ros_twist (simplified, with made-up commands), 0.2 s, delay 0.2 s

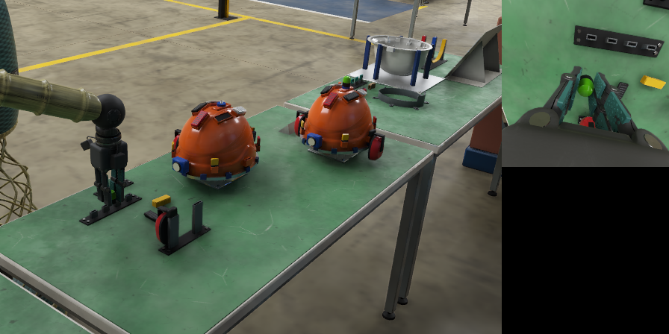R 606 -479 103, -1 -1 -100, 69 72 -1, 24. Base. Camera 950 -1878 875, 1 90 -43, 100 1 5

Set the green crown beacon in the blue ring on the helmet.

twist: {linear: {x: 0.138, y: 0.187, z: 0.129}, angular: {x: 0.01, y: -0.01, z: 0.62}}
gripper: {position: 0.000}
cmd_vel: {linear: {x: 0.000, y: 0.000}, angular: {z: 0.00}}
